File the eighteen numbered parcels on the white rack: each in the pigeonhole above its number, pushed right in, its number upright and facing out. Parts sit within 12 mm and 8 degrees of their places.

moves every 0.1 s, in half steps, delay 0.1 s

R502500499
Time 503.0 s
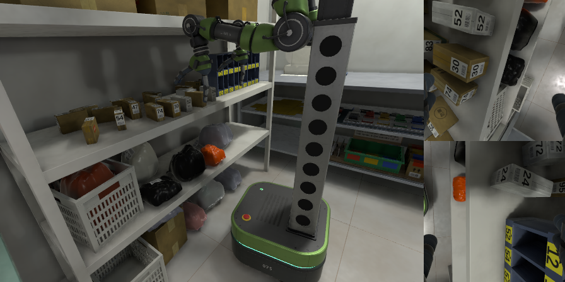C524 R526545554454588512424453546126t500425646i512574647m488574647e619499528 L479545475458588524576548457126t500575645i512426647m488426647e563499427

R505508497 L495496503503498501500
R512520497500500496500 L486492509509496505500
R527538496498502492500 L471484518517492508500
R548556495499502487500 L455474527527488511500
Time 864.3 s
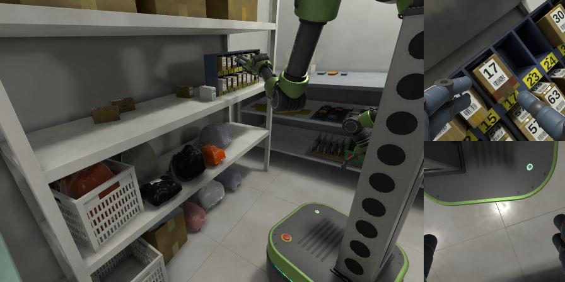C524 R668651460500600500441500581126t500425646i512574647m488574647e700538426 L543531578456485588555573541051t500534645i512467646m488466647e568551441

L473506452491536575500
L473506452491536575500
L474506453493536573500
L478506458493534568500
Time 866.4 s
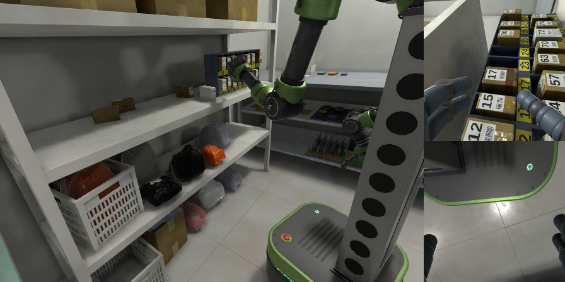C524 R668651460500600500441500581126t500425646i512574647m488574647e700538426 L537533565512479597495598521051t500534645i512467646m488466647e561555431

B504514500
L497500497 B506522500
B509530500
B511537500
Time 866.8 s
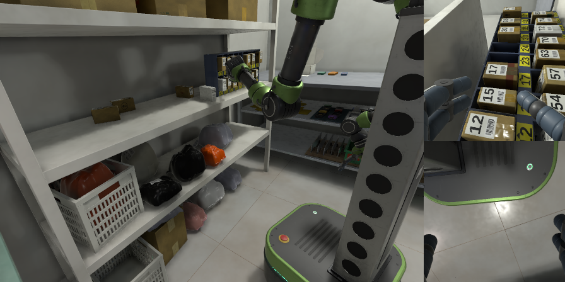C524 R665651459500600500441500581126t500425646i512574647m488574647e695538424 L534533564512479597494598521051t500534645i512467646m488466647e557555429

B513543500
B515549500
B517555501
B518560501
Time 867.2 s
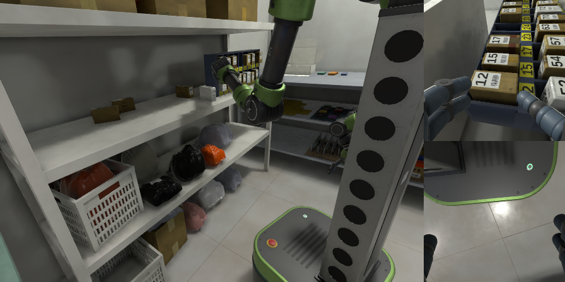C524 R646651453500600500441500581126t500425646i512574647m488574647e678538418 L515533557512479597495598521051t500534645i512467646m488466647e540555423

B519564500
B520567500
B521570500
B522572501
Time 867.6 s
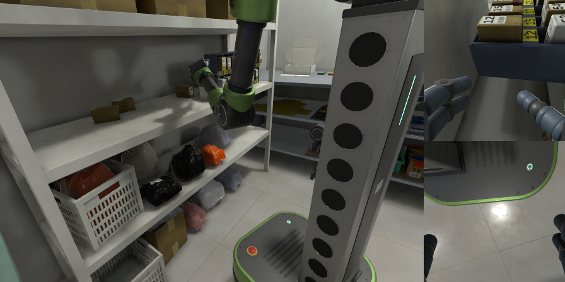C524 R621651444500600500441500581126t500425646i512574647m488574647e653538409 L490534548512479597495598521051t500534645i512467646m488466647e515555414

B523573500
B522573501
B522572500
B521571501
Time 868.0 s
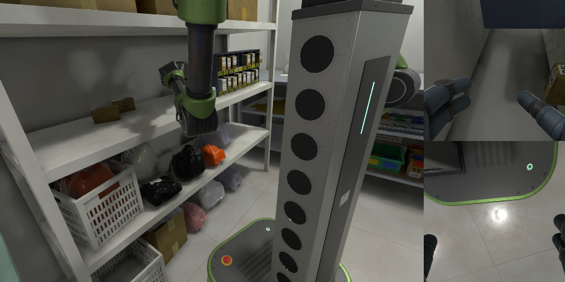C524 R595651435500600500441500580126t500425646i512574647m488574647e624538399 L464534539512479597495598521051t500534645i512467646m488466647e485555403

B521568500
B520565500
B519561500
B517557501
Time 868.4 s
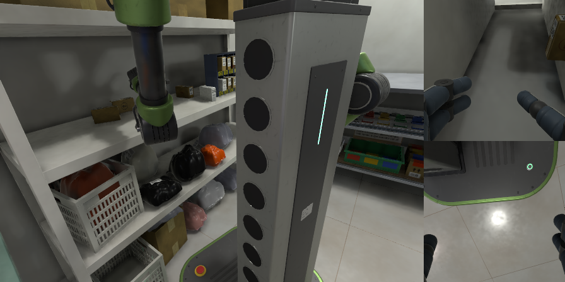C524 R564651424500600500441500580126t500425646i512574647m488574647e596538389 L432534527512479597495598522051t500534645i512467646m488466647e458555394

B515552501
B514546500
B512539500
B510532500
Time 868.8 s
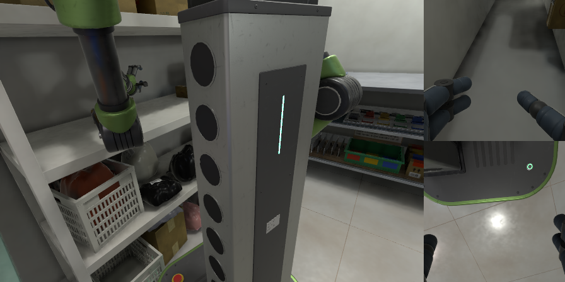C524 R542651416500600500440500580126t500425646i512574647m488574647e574538381 L410534519512479597495598522051t500534645i512467646m488466647e436555386

B507525500
B505518500
B503510500
hold
